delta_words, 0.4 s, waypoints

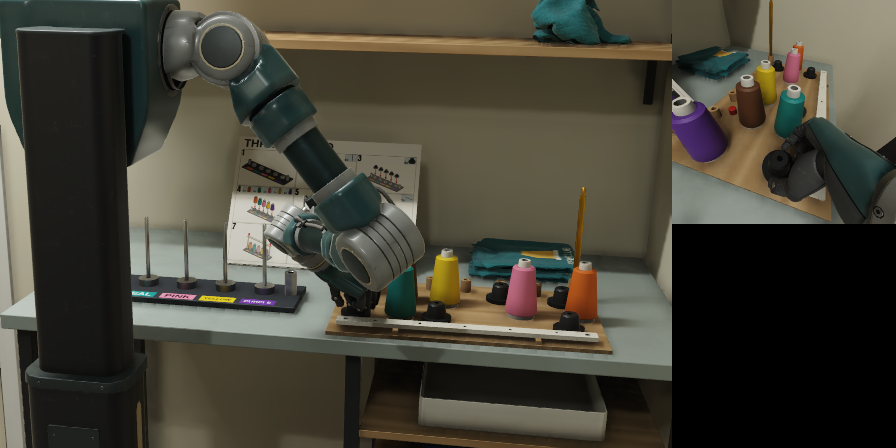R 49 567 1562, 7 87 50, 99 1 -16, 28, tips 15 17 125, 15 76 126, 6 44 74, -10 40 66, -22 39 59. Base. Camera 602, 1 26 97, 100 -2 0

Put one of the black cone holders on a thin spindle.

R right 0 close 13t500509500i500490500m500500501r500500500l500500499 B499499500
